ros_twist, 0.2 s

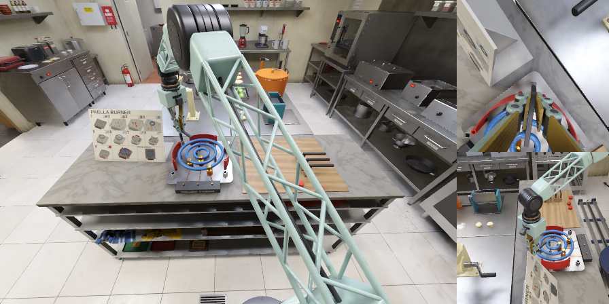R 913 468 160, 0 0 -100, 71 -71 0, 11. Camera 64 208 726, 74 -2 -67, -3 -100 0

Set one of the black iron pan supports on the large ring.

twist: {linear: {x: 0.001, y: 0.001, z: -0.008}, angular: {x: 0.00, y: 0.00, z: 0.00}}
gripper: {position: 0.000}
